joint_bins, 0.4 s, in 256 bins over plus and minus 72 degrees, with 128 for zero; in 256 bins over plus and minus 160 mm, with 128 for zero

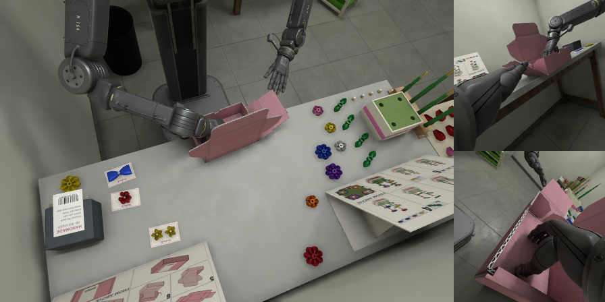R joints 42 31 -64 92 78 -61 -49, 445 -34 794, 1 1 -100, -5 100 1, 59, tips 12 3 104, 17 75 105, 3 74 105, -11 77 102, -23 77 91. L joints -41 60 -12 114 -2 19 58, 304 220 790, 24 -59 -77, -80 33 -50, 22, tips 47 -87 63, 22 -120 82, 4 -123 92, -14 -122 82, -34 -105 70. Torso joints 733. Base. Camera 794 -175 1584, -32 19 -93, 34 94 7

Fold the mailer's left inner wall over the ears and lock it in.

128 128 128 128 128 128 128 180 128 123 128 128 130 128 128 129 128 128 128 128 128 128 128 127 118 130 122 135 141 140 75 128 128 128 128 128 128 128 127 127 128 128 128 128 128 128 128 128 128 128
